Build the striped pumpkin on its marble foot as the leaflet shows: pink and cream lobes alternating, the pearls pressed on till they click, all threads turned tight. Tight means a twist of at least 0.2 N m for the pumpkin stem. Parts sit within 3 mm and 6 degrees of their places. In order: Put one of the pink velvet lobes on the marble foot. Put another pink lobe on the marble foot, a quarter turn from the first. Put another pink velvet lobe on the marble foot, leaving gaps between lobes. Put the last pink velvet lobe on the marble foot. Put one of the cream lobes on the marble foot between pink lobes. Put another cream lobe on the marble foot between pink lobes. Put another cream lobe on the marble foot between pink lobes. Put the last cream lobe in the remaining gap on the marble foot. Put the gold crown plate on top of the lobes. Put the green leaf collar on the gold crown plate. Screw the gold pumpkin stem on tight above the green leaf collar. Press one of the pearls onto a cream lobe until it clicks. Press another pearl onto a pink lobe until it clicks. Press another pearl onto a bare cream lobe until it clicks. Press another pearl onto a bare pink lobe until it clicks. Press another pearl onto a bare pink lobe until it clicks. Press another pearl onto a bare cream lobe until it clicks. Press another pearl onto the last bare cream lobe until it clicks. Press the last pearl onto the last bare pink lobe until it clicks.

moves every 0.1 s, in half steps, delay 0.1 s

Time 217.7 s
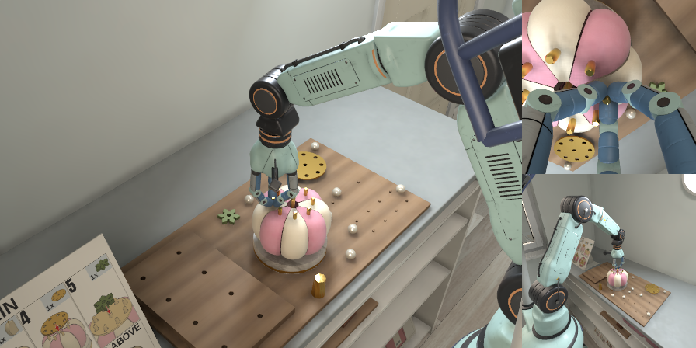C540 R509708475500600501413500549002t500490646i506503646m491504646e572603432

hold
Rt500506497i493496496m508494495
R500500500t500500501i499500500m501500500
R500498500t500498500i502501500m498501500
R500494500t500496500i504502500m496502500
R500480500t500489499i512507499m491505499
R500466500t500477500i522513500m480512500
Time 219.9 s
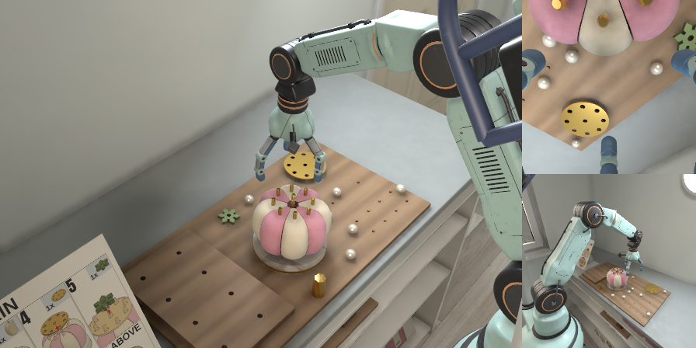C540 R519709503500600500413500549118t500432647i558533647m442533647e572608444

R519530551
R519530551
R516528552
R516528552
R519530551
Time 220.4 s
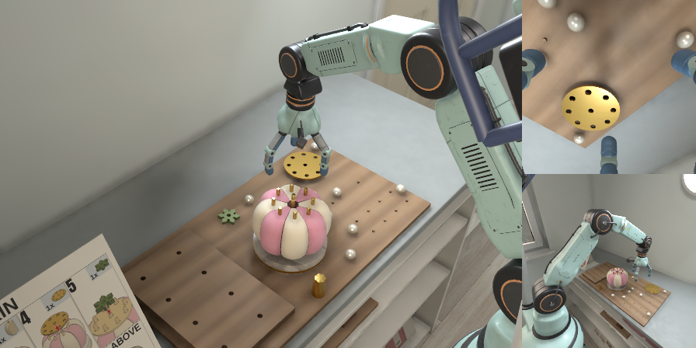C540 R523717517500600500413500549118t500432647i558533647m442533647e571615453

R517528549
R517528549
R515528548
R516528546499500502500
R514524539
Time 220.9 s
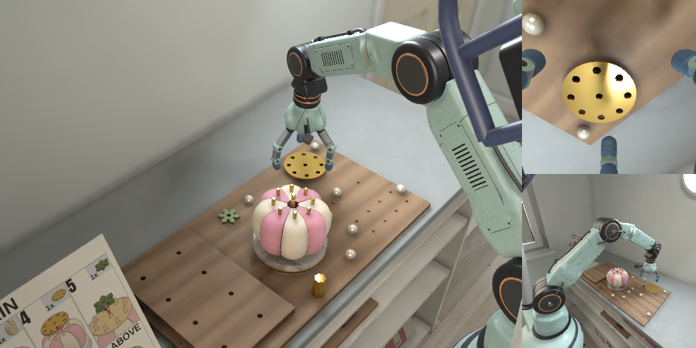C540 R528724530500600500413500549118t500432647i558533647m442533647e570624463

R513522535
R510520530
R509520527
R505518518
R502518509
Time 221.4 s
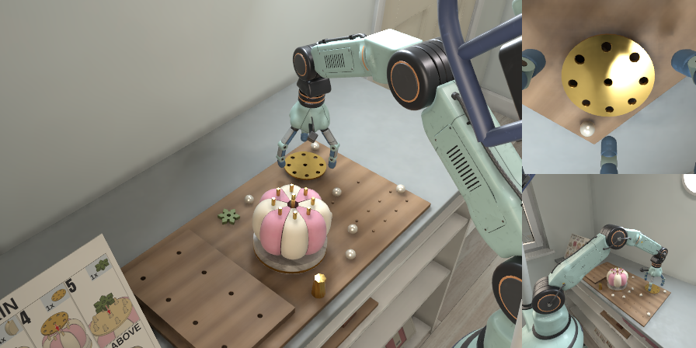C540 R531730539500600500413500549118t500432647i558533647m442533647e570632470

R501516502
R501514502
R502510501
R500504500
hold
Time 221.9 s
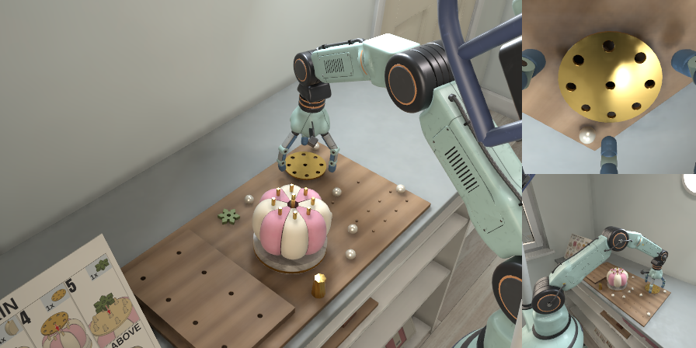C540 R531734540500600500413500549118t500432647i558533647m442533647e570634471

hold
R498512499
R496522499
R496522499
R498514499
R500506500
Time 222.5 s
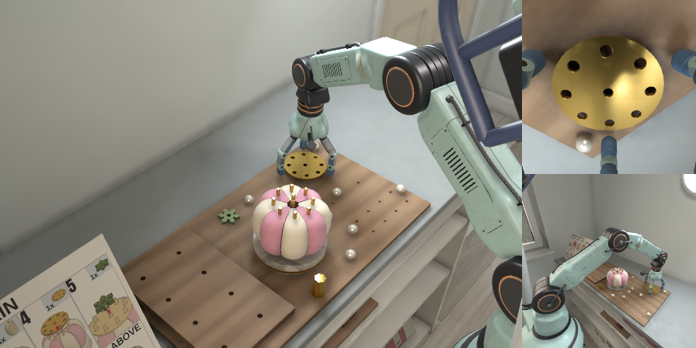C540 R530737540500600500413500549118t500432647i558533647m442533647e569636472

R500502500
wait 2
Rt500507500i496498500m504498500
hold
Ri496498500m504497500
Ri496498500m504497500
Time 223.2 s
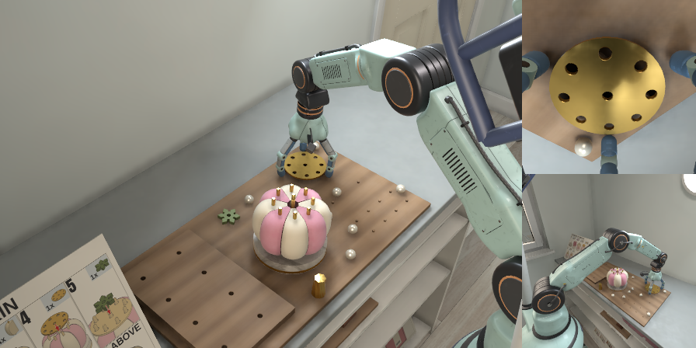C540 R530738540500600500413500549110t500438647i555532647m445532647e569636472

Ri496497500m504497500
Rt500496500i496497500m505498500
Ri496497500m505498500
Ri495498500m505498500
Rt500502500i498500500m502499500
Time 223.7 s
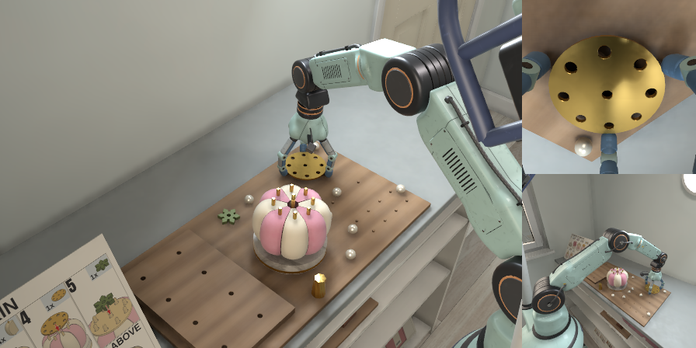C540 R530738540500600500413500549103t500436647i550528646m450529646e569636472

Rt500510500i490495500m509495500
Rt500517500i482490499m518490499
Rt500520499i477486497m523487497
hold
Ri478487497
hold
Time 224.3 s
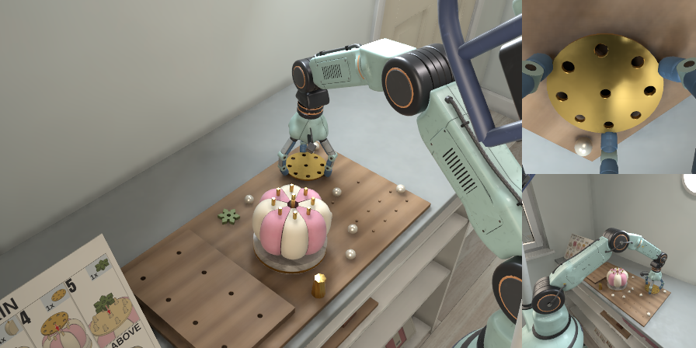C540 R530738540500600500413500549098t500439646i548528647m453528646e569636472

hold
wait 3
R500498500
R500488500
R500472500
R498452499t500522498i477487495m524484495
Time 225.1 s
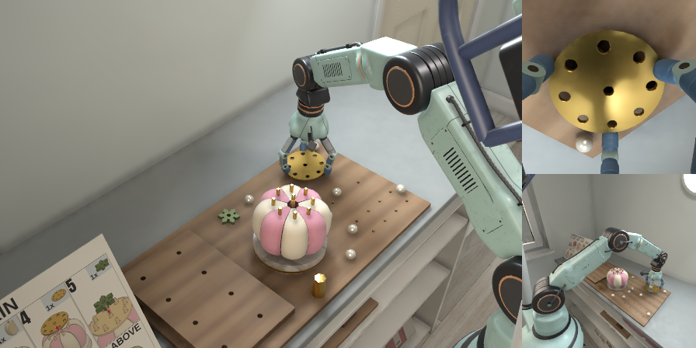C540 R530736540499600500413500549093t500441646i544526647m455528646e570635472

R500430500
R498412491
R495398476
R490406447
R485426415
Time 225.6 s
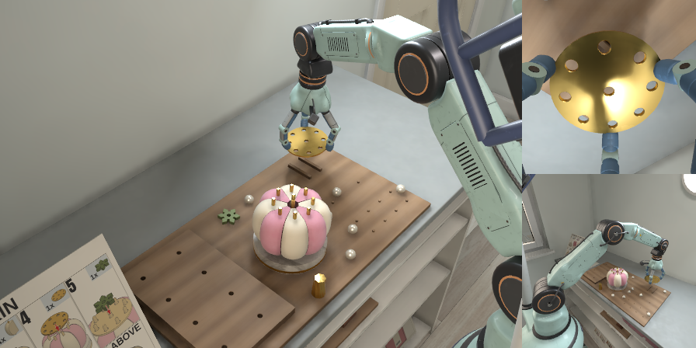C540 R529714536499600500413499549093t500442646i544526647m455528646e572626466

R481450391
R478466379
R479476377
R478478375
R479480377
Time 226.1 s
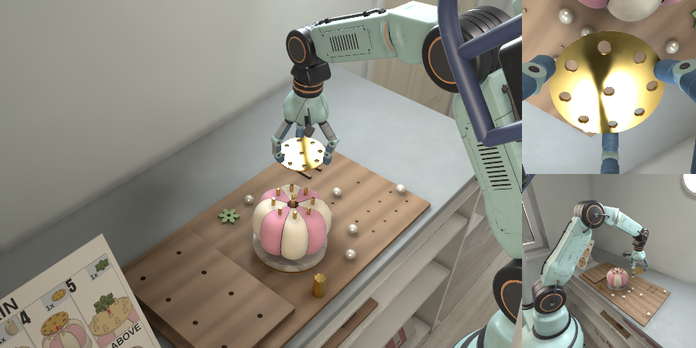C540 R524703506499600501413499549093t500442646i544526647m455528646e576607446

R480482382
R482486395
R484492412
R488504440498500499500
R494518471
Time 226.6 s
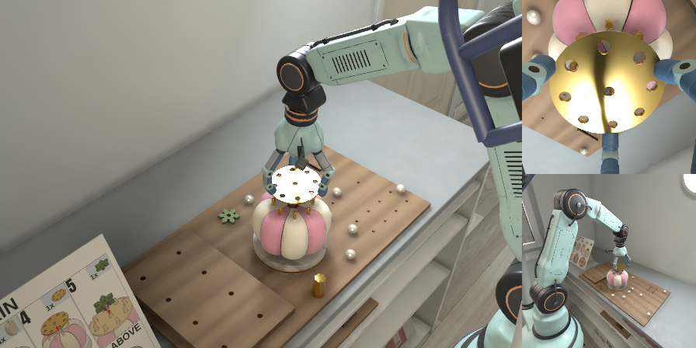C540 R520699478499600501413499549093t500442646i544526647m455528646e581598429

R498522491
Rt500521499i476487495m523483496
hold
hold
R500500500498500501500
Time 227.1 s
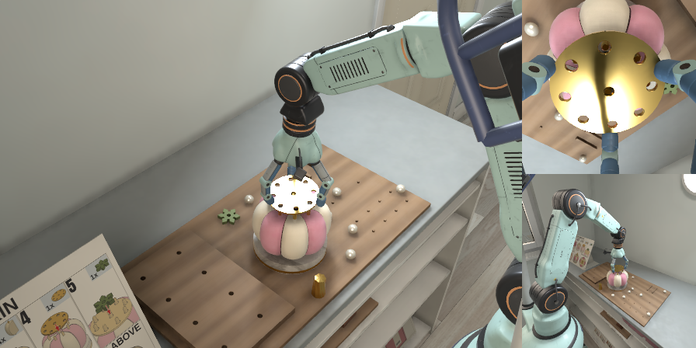C540 R519702476500600500413499549093t500442646i544527647m454528646e580598429

R501500502497502503500
R501500504495504505500
R501498502494504507500
R501500502494502507500
R501500502494502507500
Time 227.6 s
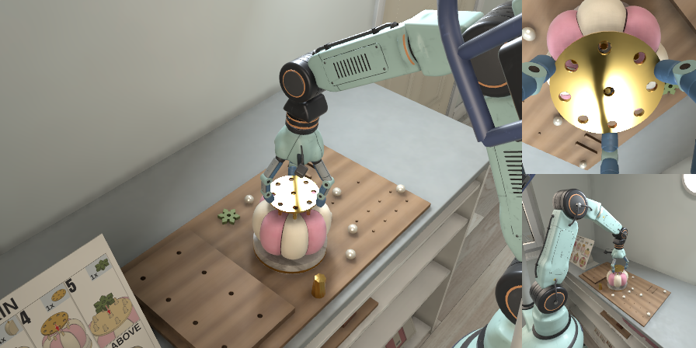C540 R519702476496600496414498551093t500442646i544527647m454527646e581598429

R503500503494504507500
R503498503494504507500
R501502502
R501506502498500501500
R500510500
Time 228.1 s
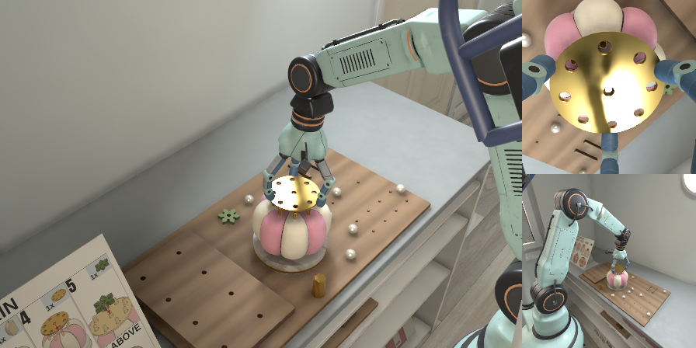C540 R520703477491599491415497553093t500442646i544527647m454527646e582598431

R500510500
R500510500
R500510500
R500510500
R500510500
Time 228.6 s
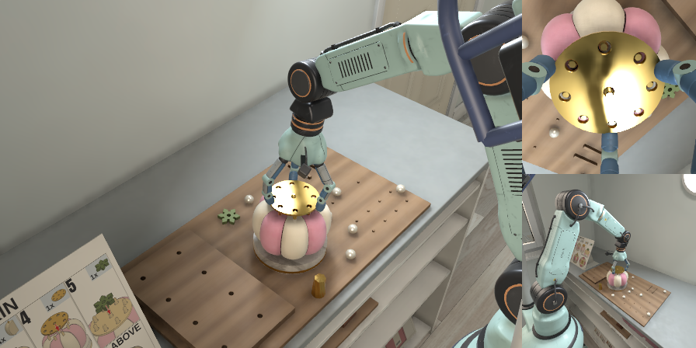C540 R520706477491599491415497553093t500442646i544527647m454527646e581598432

R500510500i476487495m524485496
R500510500
R502510501
R502510501
R501508498
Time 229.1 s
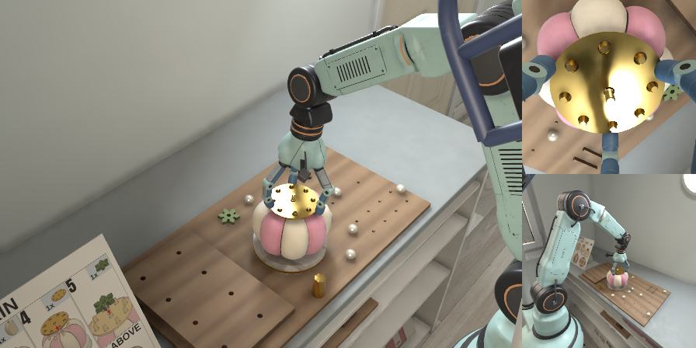C540 R520708477490599492415496553093t500442646i544527647m455528646e580599432

R500500500
hold
hold
R500500500
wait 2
Rt500517499i480490496m519486497
R500498500t500506500i492496499m507495500
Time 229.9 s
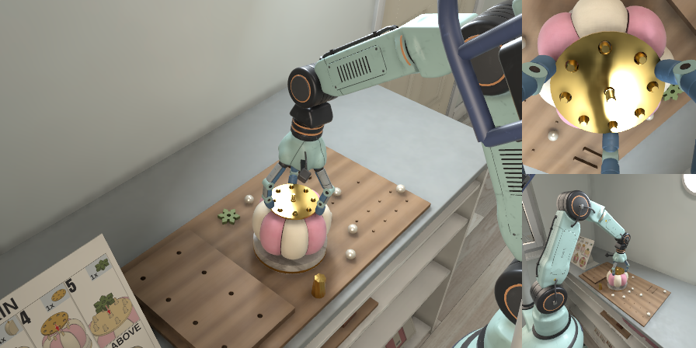C540 R520708477491599491415497553093t500442646i544527647m454528646e580599432

Rt500499500i501500500m499500500
R500494500501500498500t500497500i503501500m498501500
R499478498509500490500t500495500i505503500m496502500
R497462497516500482500t500493500i510505500m492504500
R489456501512500487500t500497500i508504500m493503500
R485458508505500495500m495501500
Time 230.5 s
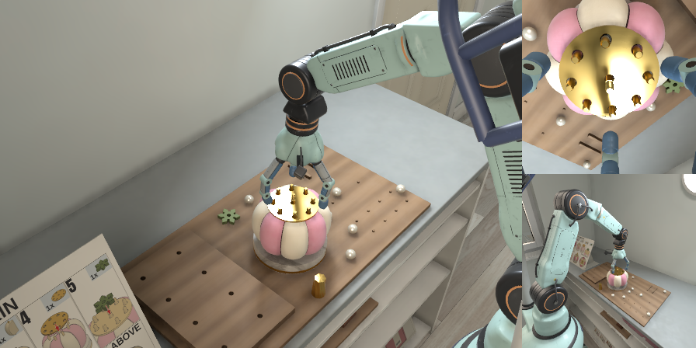C540 R520702477499600499415500553107t500435646i551531647m449531647e580598430

R490474507t500502500
R495492503i501500500
hold
R500500500
R500496500t500507501i496497500m505497500
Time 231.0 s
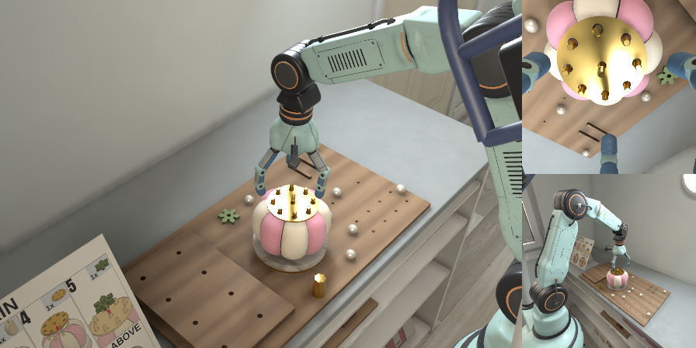C540 R518698478500600500415500553110t500437646i554532647m445532647e580598429

R500482500500502500500t500512501i491494500m510494500
R493472504500504500500t500511500i491494500m510494500
R468490518500516500500t500507500i490494500m510494500
R440520535501532498500t500504500i490494500m510494500
R418540547501552498500t500503500i490494500m510494500
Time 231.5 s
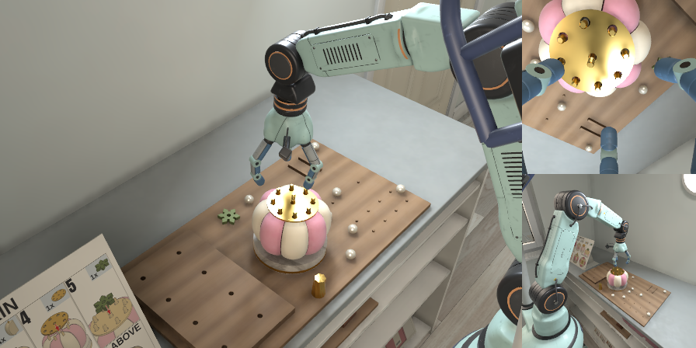C540 R513695480500600500420500560085t500449647i544525647m457525647e579599430

R408550553500566500500t500505500i490494500m510494500
R418548547499566502500t500511500i491495500m505497500
R433546539501558502500t500512500i495498500m504498500
R448548531502552501500t500505500
R458558523502550501500t500506498i489494497m512493497
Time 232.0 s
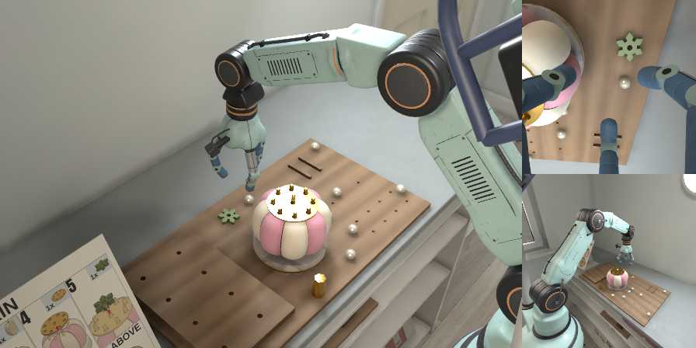C540 R492707492501600500464501593060t500461647i532518647m467519647e560615443

R470568516502546501500t500504500i498499500m503498500
R483572510501540502500t500509498i491495497m508496498
R493566504501528502500t500502501i504502501m497502501
R499558502500516500500
R500550500500508500500
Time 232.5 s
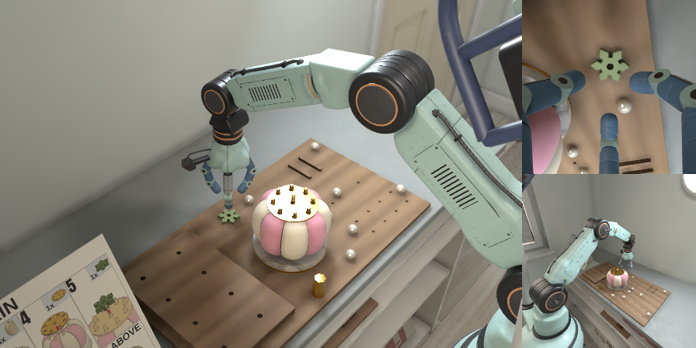C540 R486725495500600500498500600047t500467646i526515646m473516646e552627449

R500542500t500499500
R500534500
R500526500
R500512500
hold
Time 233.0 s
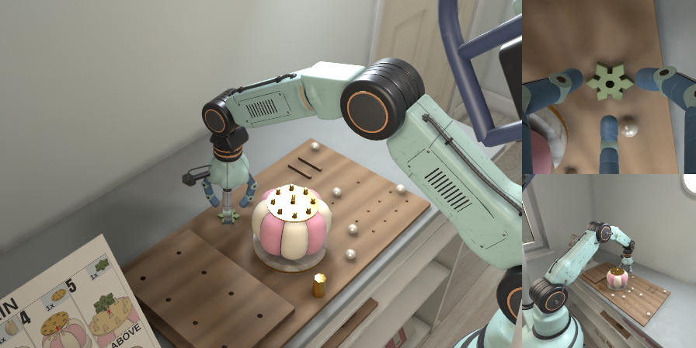C540 R486735495501600500501500600053t500466647i530517647m471517646e549632450

R500500500
R500500500500502500500
hold
hold
R499508502t500505500i496497500m504498500
R497516503
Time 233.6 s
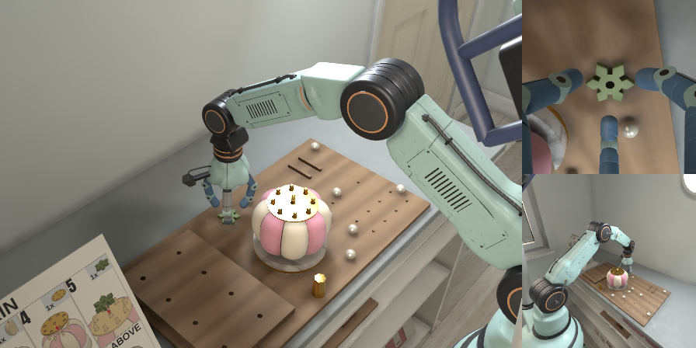C540 R486735495501600500501500600053t500466647i530517647m471517646e549632451

R498520501t500505500i496497500m504498500
R500518500t500505500i495498500m504498500
R500512500t500505500i495498500m503498500
Rt500505500i495498500m503498500
Rt500505500i496497500m503498500
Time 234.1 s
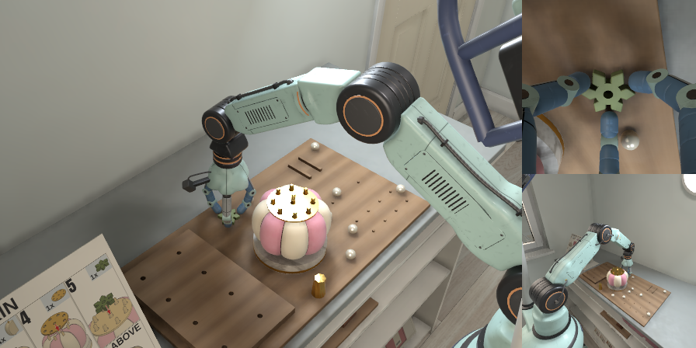C540 R486739496501600500501500600039t500473647i524514647m476514646e548634451

Rt500505500i496497500m503498500
Rt500499500i500499500m504498500
Rt500503499i495497498m504498499
R500502500t500508496i489493494m510494495
Rt500514494i483490491m514491492
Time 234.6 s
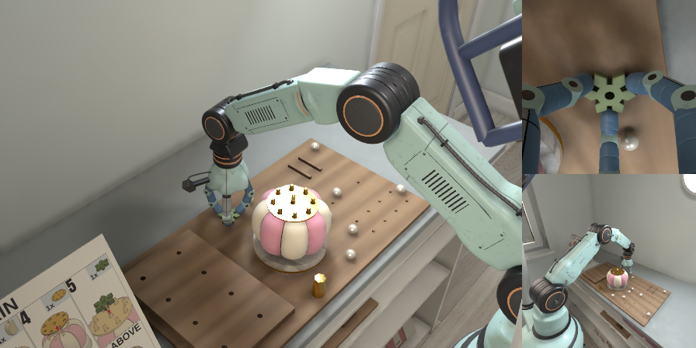C540 R486739496500600500502500600034t500476647i522512647m478513647e548634451

R500498500t500514494i483491492m515491493
R500492500
R500478500
R500460500500498500500i485490493
R500436500500490500500
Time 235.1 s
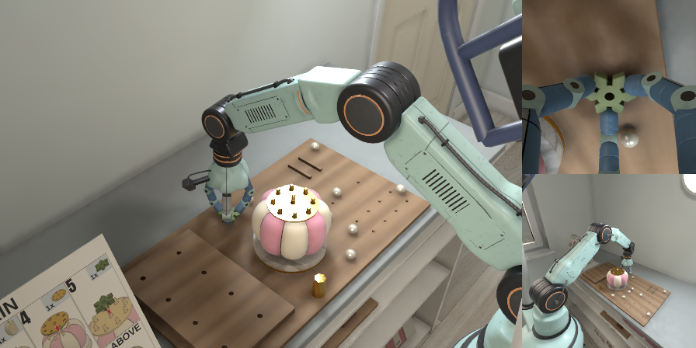C540 R486737496501600500501500600031t500478646i520512646m479512646e548633451

R501418498500476500500
R505412495500452500500
R515412492500430500500
R527426485500420500500
R538442478500418500500
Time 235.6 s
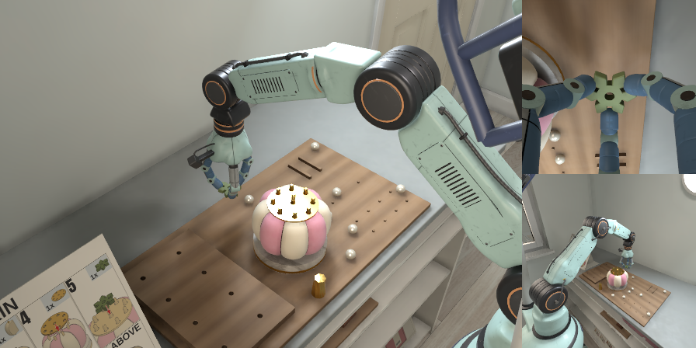C540 R488716495500600500467500595031t500478646i520512646m480512646e554623447

R546454471500418500500
R551462469500418500500
R553472467499420498500
R556476466499418498500
R559478463500418500500
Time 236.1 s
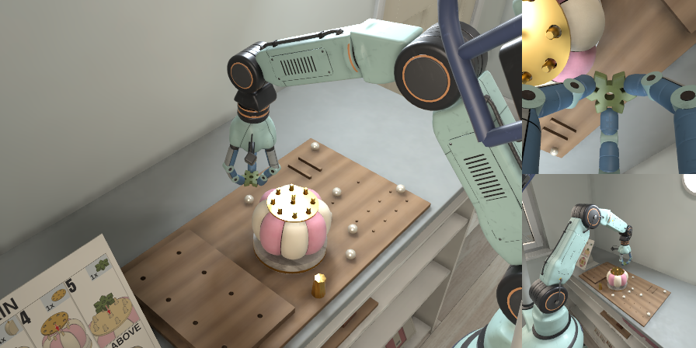C540 R500704487500600501411499545030t500478646i520512646m480512646e566609439

R563478460500420500500
R565480460501428498500
R560484463501438498500
R541500474499460498500
R520516487499482498500
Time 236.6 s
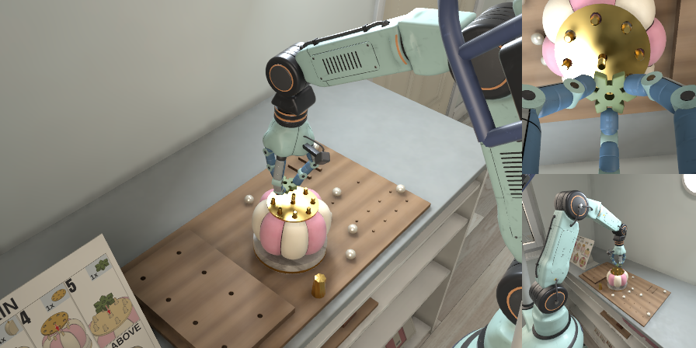C540 R517698477499600501403499477030t500478646i520512646m480512646e580598429

R505518497
hold
hold
hold
R500500500500498500500
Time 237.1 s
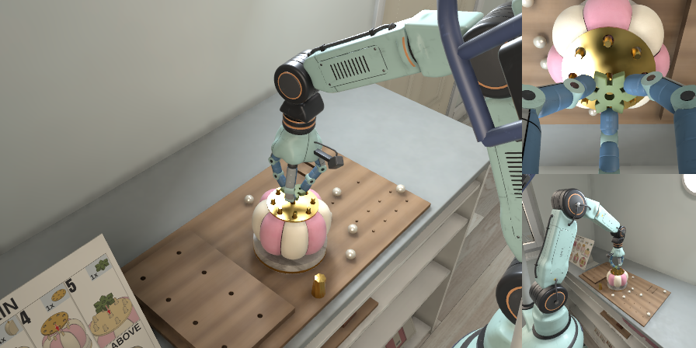C540 R519701475500600501405500470030t500478646i520512646m480512646e581597428

R501504502500496500500
R501506502
R502508501
R501508498
R500510500
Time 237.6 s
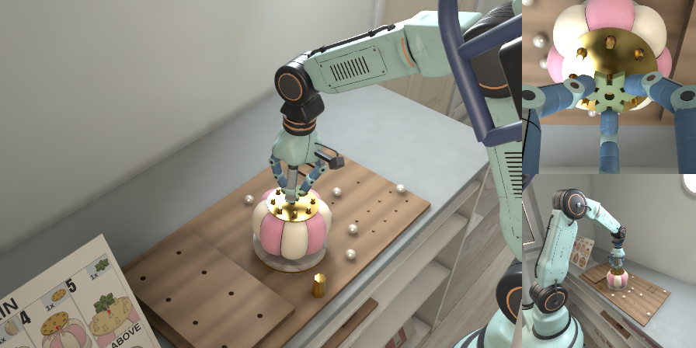C540 R520702476500600501405500468030t500478646i520512646m480512646e580598429

R500510500
R500510500
R500510500i485490493m514490493
R500510500
R500508500
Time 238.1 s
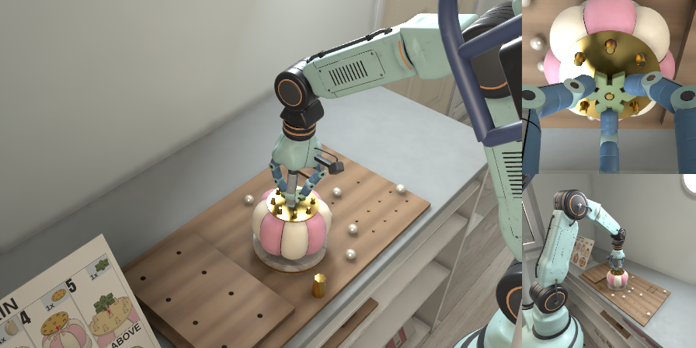C540 R520705476500600501405500468030t500478646i520512646m480512646e579598429

R500508500
R500510500
R500510500
R500508500
hold
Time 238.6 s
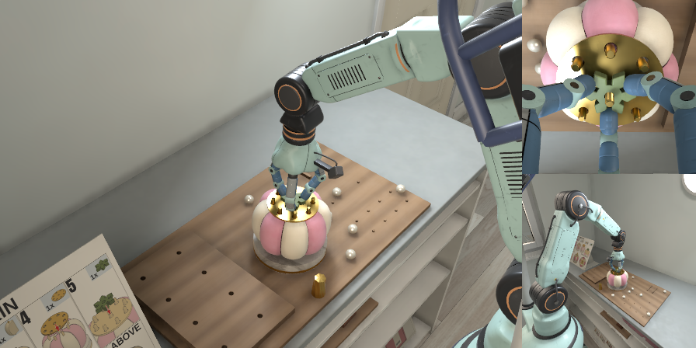C540 R520707476500600501405500468030t500477646i520512646m479512646e579599430

hold
hold
hold
R500500500t500507498i493494497m507495497
Rt500499500i499500500m501500500
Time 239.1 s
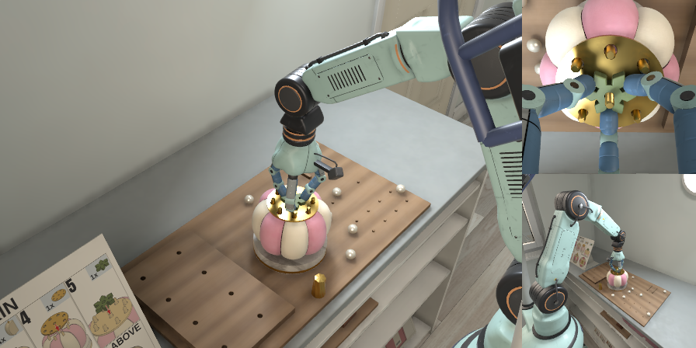C540 R520707476500600501405500468030t500477646i520512646m480512646e579599430

R500498500t500498500i502501500m498501500
R500494500t500496500i503502500m496502500
R499480502t500492500i507504500m493504500
R501466496500498500500t500492500i507504500m493504500
R509466477500490500500t500495500i505503500m496502501
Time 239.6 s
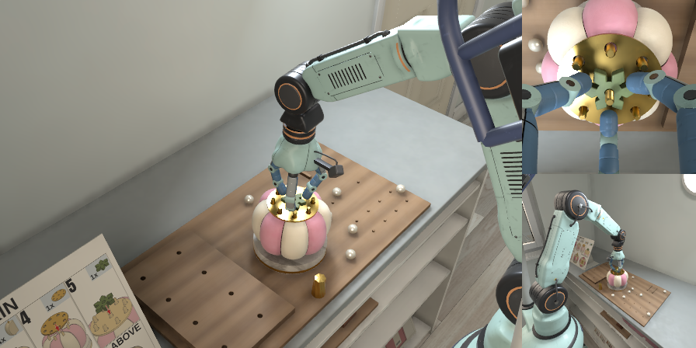C540 R520705476500600501405500468039t500472647i524514647m476514646e579598430

R519476456500478500500i502501500
R529498435500454500500
R535518423498432499500
R536528419498422499500
R535532421498424499500
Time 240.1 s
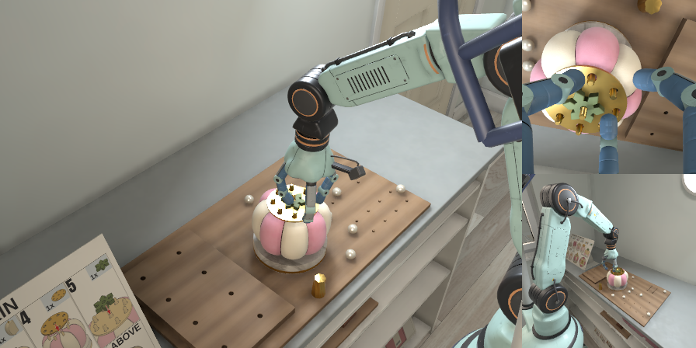C540 R525702463500600501421500439049t500467647i528516647m472516647e587594422

R534546424498436499500
R530562432498452499500
R518572457500472500500
R509572484
R502560499
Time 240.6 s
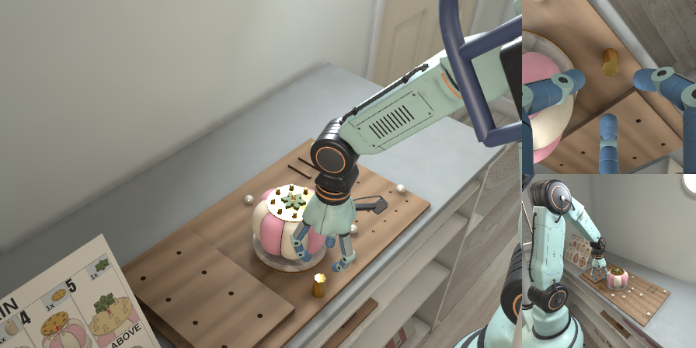C540 R534716444500600500462500407049t500467647i528516647m472516647e589592418

R499542502
R500520500
hold
R500500500
hold
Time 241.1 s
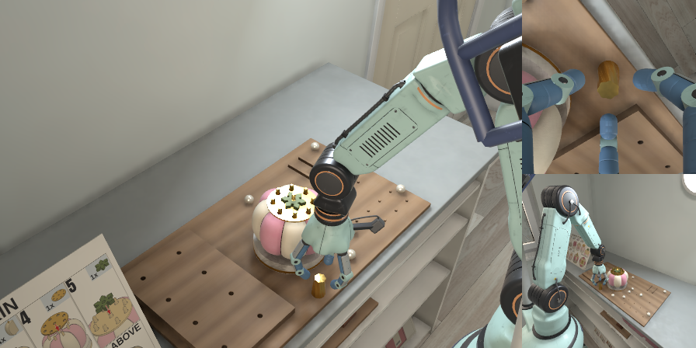C540 R534726444500600500463500407049t500467647i528516647m472516647e583595421

R500504500t500505500i495498500m505497500
R496518499
R492534498t500505500i495498500m505497500
R492542500t500505500i496497500m505497500
R496540501t500505500i496497500m505497500
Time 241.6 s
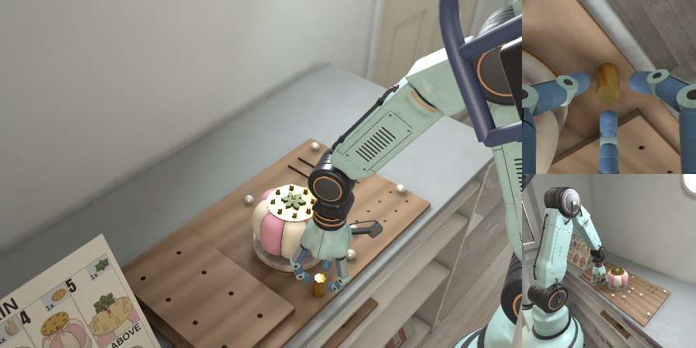C540 R533730444500600500463500407040t500472647i524514647m476513647e579597423

R500532500t500505500i496497500m505497500
R502520499t500505500i495497500m506497500
R500510500t500505500i495497500m506497500
Rt500505500i495497500m506497500
R500500500t500499500i495497500m502499500
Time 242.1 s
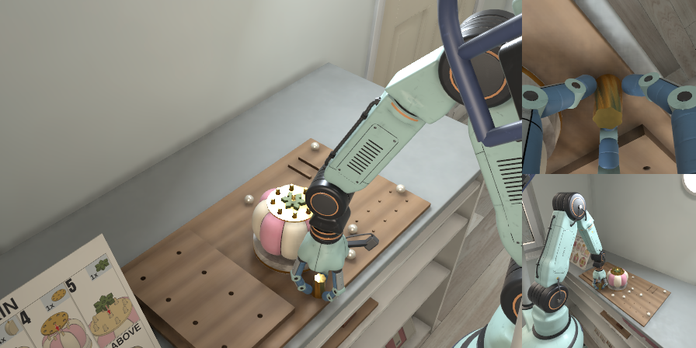C540 R532737444500600500463500407025t500479647i518510647m483509647e574600426

Rt500504498i495497498m506496497
Rt500510495i488493493m513492492
Rt500516493i482490489m520489488
R500498500t500516493i482490489m520489488
R500492500
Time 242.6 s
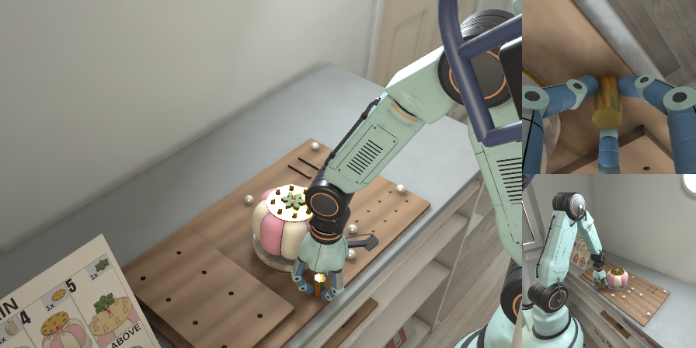C540 R532737444500600500463500407021t500480646i516509646m485508647e574600426

R500478500t500515493
R500460500m519488488
R500440500500494500500
R499420502500486500500
R495402511500466500500
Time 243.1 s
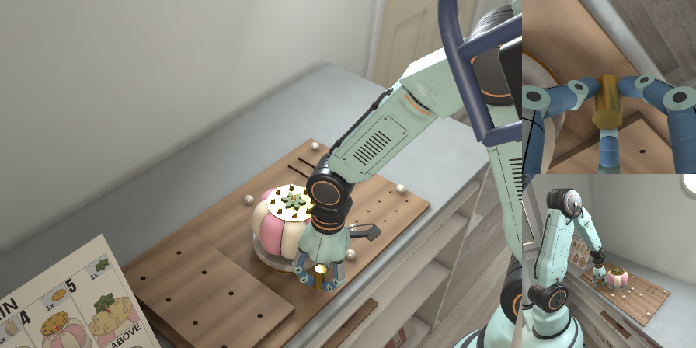C540 R532729444500600500464500407020t500481646i516509646m485509647e580596423

R488394526498446499500
R477406552498430499500
R468426576500424500500
R461446593500424500500
R460460597501430498500
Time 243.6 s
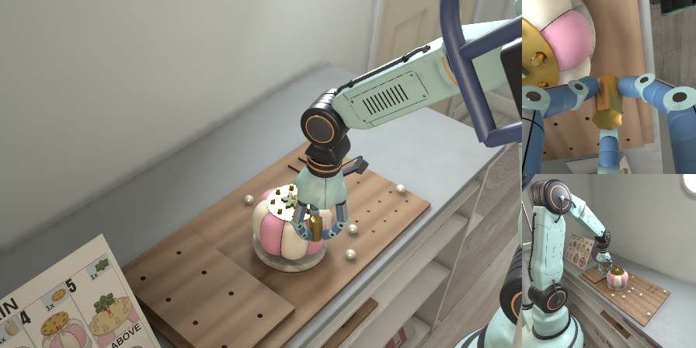C540 R528704454499600500515500401020t500481646i516509646m485509647e591592419

R464470588502444499500
R472482569502460501500
R483500543502476501500
R492514521502490501500
R496512507i482492490m519487488
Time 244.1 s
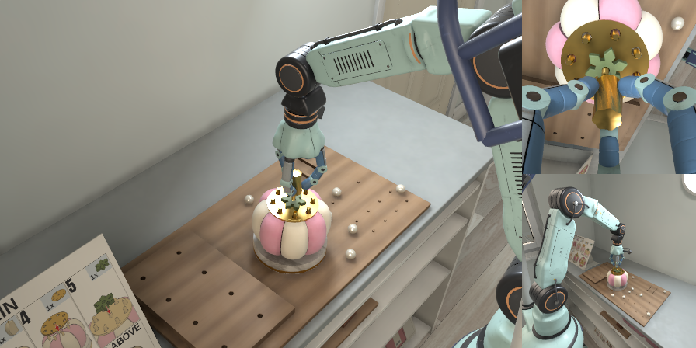C540 R520697475500600500557499418020t500481646i516509646m485509647e582597427

hold
hold
hold
hold
R502502499
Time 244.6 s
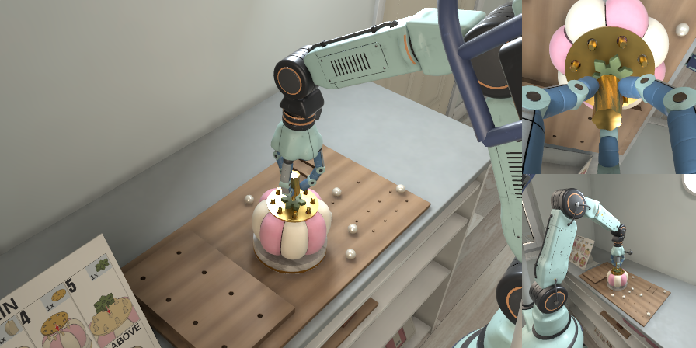C540 R519699476500600500558500419020t500481646i516509646m485508647e581597428

R504504499
R502506501
R500508500
R500508500
R500508500
